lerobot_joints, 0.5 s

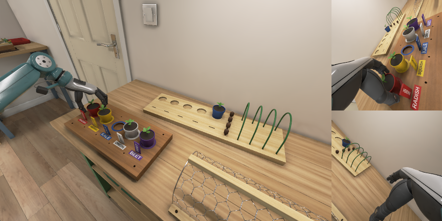R joints 89 54 -27 118 70 -115 43, 502 -308 239, 0 0 -100, 100 0 0, 96, tips 15 -12 123, 21 106 124, 4 106 125. L joints 38 77 -6 75 105 -80 -53, 498 538 61, 2 -2 -100, -75 66 -3, 65, tips 15 -7 125, 24 -87 126, 6 -86 126. Torso joints 173. Base. Head 27 37. Camera 206 40 418, 70 37 -61, 46 -89 0
{"right_j1.pos": 88.7, "right_j2.pos": 54.0, "right_j3.pos": -27.2, "right_j4.pos": 117.6, "right_j5.pos": 70.1, "right_j6.pos": -115.3, "right_j7.pos": 42.6, "right_grip.pos": 100, "right_thumb_x.pos": 15.0, "right_thumb_y.pos": -12.0, "right_thumb_z.pos": 123.1, "right_index_x.pos": 21.2, "right_index_y.pos": 105.6, "right_index_z.pos": 124.2, "right_middle_x.pos": 4.0, "right_middle_y.pos": 106.3, "right_middle_z.pos": 125.3, "left_j1.pos": 38.2, "left_j2.pos": 76.8, "left_j3.pos": -6.1, "left_j4.pos": 75.4, "left_j5.pos": 104.5, "left_j6.pos": -80.4, "left_j7.pos": -53.1, "left_grip.pos": 67, "left_thumb_x.pos": 15.1, "left_thumb_y.pos": -6.9, "left_thumb_z.pos": 124.5, "left_index_x.pos": 23.9, "left_index_y.pos": -86.5, "left_index_z.pos": 126.0, "left_middle_x.pos": 6.1, "left_middle_y.pos": -86.3, "left_middle_z.pos": 125.7, "t1.pos": 173.1, "forward.pos": 0.0, "left.pos": 0.0, "turn_left.pos": 0.0, "pan.pos": 27.4, "tilt.pos": 37.4}

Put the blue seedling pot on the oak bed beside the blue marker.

{"right_j1.pos": 88.7, "right_j2.pos": 54.0, "right_j3.pos": -27.2, "right_j4.pos": 117.6, "right_j5.pos": 70.1, "right_j6.pos": -115.3, "right_j7.pos": 42.5, "right_grip.pos": 100, "right_thumb_x.pos": 15.0, "right_thumb_y.pos": -12.0, "right_thumb_z.pos": 123.1, "right_index_x.pos": 21.2, "right_index_y.pos": 105.6, "right_index_z.pos": 124.3, "right_middle_x.pos": 4.0, "right_middle_y.pos": 106.3, "right_middle_z.pos": 125.3, "left_j1.pos": 44.5, "left_j2.pos": 76.9, "left_j3.pos": -7.6, "left_j4.pos": 75.1, "left_j5.pos": 103.3, "left_j6.pos": -84.6, "left_j7.pos": -50.9, "left_grip.pos": 68, "left_thumb_x.pos": 15.2, "left_thumb_y.pos": -6.0, "left_thumb_z.pos": 124.5, "left_index_x.pos": 23.8, "left_index_y.pos": -87.0, "left_index_z.pos": 125.9, "left_middle_x.pos": 6.1, "left_middle_y.pos": -86.6, "left_middle_z.pos": 124.9, "t1.pos": 173.2, "forward.pos": 0.0, "left.pos": 0.0, "turn_left.pos": 0.0, "pan.pos": 27.3, "tilt.pos": 37.5}
